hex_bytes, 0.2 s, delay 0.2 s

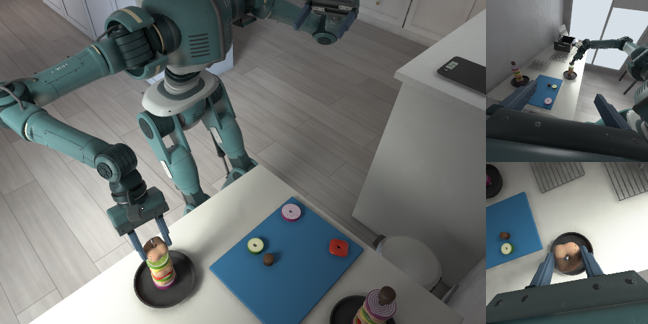R -190 688 403, 26 89 -36, -80 -1 -60, 48. L 191 417 867, -53 36 -77, -79 12 60, 110. Base. Camera 853, 0 72 69, 100 0 0

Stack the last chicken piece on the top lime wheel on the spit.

7EE80282A800800800947800800800800800800000800800800
